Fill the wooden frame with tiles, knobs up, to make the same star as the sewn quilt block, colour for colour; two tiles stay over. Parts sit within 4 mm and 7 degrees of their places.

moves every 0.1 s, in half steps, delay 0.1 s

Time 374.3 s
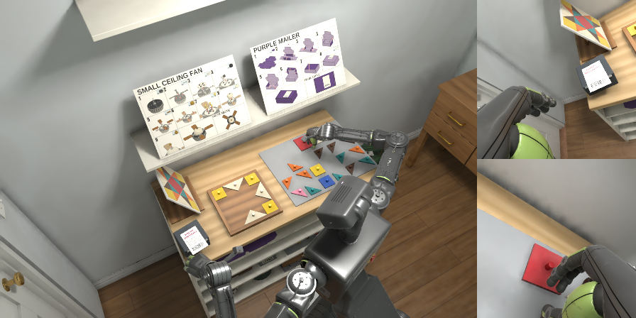C552 R579874571500600500473500596023t515528624i524565625m506566625r490540566l479539560e653816511 L457818379500600500572500431096t515512623i521394624m504394625r487393622l472396602e489812300

R570506586
R563512576
R554518564e495498504 Le502500501
R539522548
R527522533
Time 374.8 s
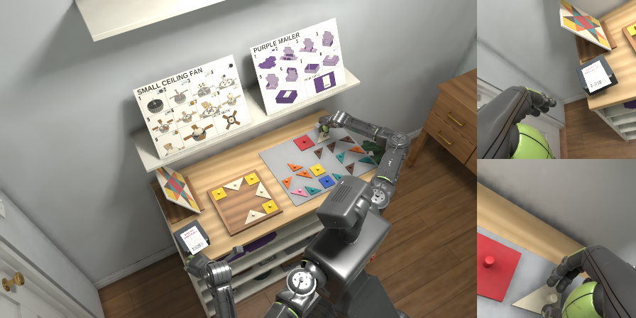C552 R595878590500600500473500596023t515528624i524565625m506566625r490540566l479539560e653816511 L457818379500600500572500431096t515512623i521394624m504394625r487393622l472396602e489812300

R513516515
hold
hold
hold
hold
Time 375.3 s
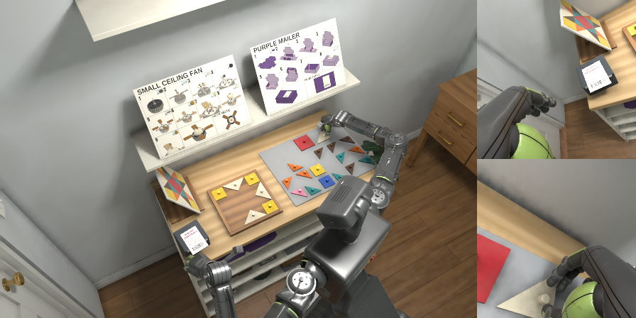C552 R596881592500600500473500596023t515528624i524565625m506566625r490540566l479539560e652817512 L457818379500600500572500431096t515512623i521394624m504394625r487393622l472396602e489812300

R500498500
R500504500t500505500i500495500m500495500
R500516500
R501522498t500505500i500495500m500495500
R500522497t500504500i500494500m500495500
R498516499t500504500i500495500m500495500
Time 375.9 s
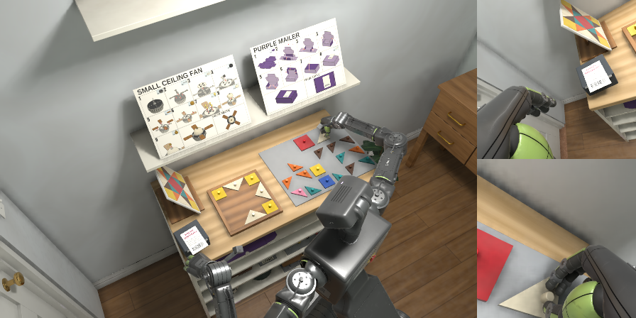C552 R596885592500600500473500596011t515534624i524559626m506559625r490540566l479539560e651818512 L457818379500600500572500431096t515512623i521394624m504394625r487393622l472396602e489812300

Ri500498500m500495500
Rt501500500m500495500
Rt501502499i500498499m500499499
Rt501507498i499495499m500499499r500500499l500500499
Ri499496499r500500497l500500497
hold
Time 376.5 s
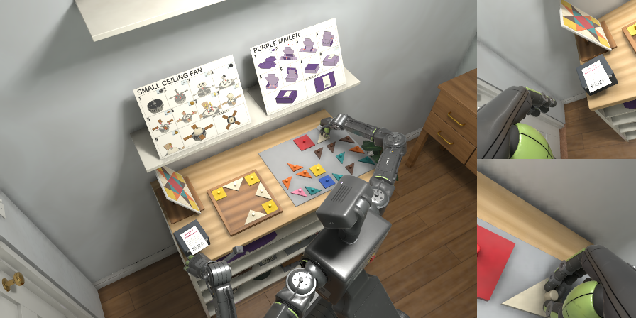C552 R596886592500600500473500596007t515535625i524557626m506556625r490540565l479539559e651818512 L457818379500600500572500431096t515512623i521394624m504394625r487393622l472396602e489812300

Rm500498499r500500497l501500497
Rr500500497l501501498
hold
hold
R500500497r499501499l500500499
Rt500506498
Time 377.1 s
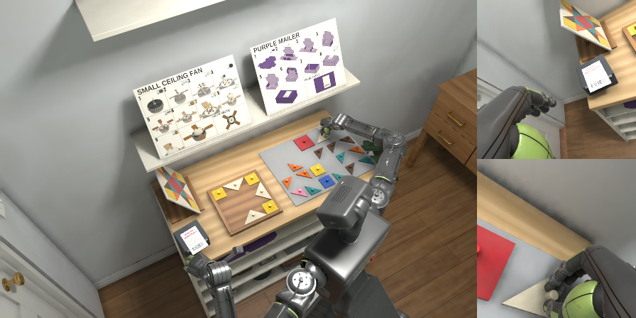C552 R596886592500600500473500596007t515535624i524557626m506556625r490541561l479540555e651818512 L457818379500600500572500431096t515512623i521394624m504394625r487393622l472396602e489812300

hold
Rt500506498i499495498r500501499
hold
R500496500l500500499
R498476499t501507498i499496499r500500499
R494452495
R479446481502496501500
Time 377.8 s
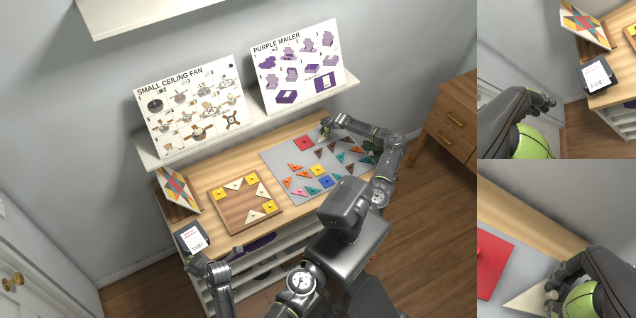C552 R596881591500600500473500596007t514535624i524557626m506556625r490542559l478540553e652817512 L457818379500600500572500431096t515512623i521394624m504394625r487393622l472396602e489812300

R458452466500492500500
R437468447500488500500l500501499
R421478435500486500500
R410488426500486500500e483490509 Le502500501
R404494421500484500500
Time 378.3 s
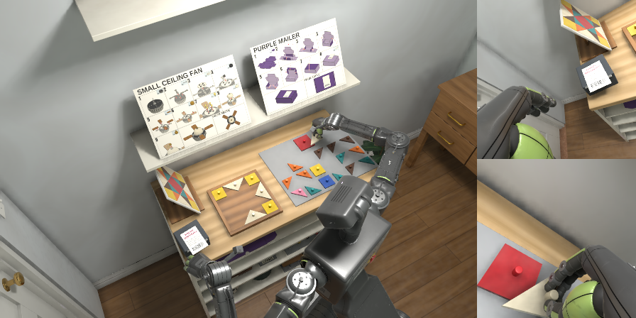C552 R581874579500600501464499593007t514535624i524557626m506556625r490542559l478541553e653816512 L457818379500600500572500431096t515512623i521394624m504394625r487393622l472396602e489812300

R402496417500482500500
R405498417497484500500
R404498419497484500500
R405500420500482500500e440490522
R404498419500482500500e436488521
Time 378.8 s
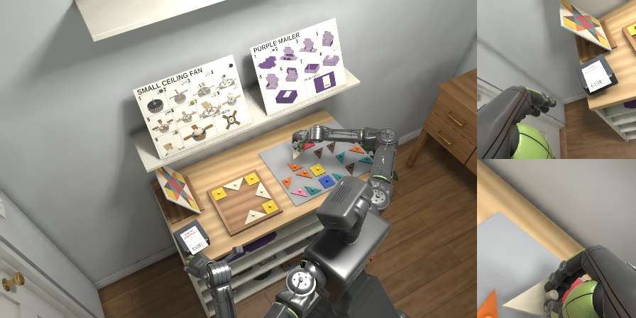C552 R552873555500600501448500586007t514535624i524557626m506556625r490542559l478541553e639814517 L457818379500600500572500431096t515512623i521394624m504394625r487393622l472396602e489812300

R404498419499484502500e427490520
R405500417499484502500
R405498420500482500500
R404496419500482500500
R405498420499484502500e406494504
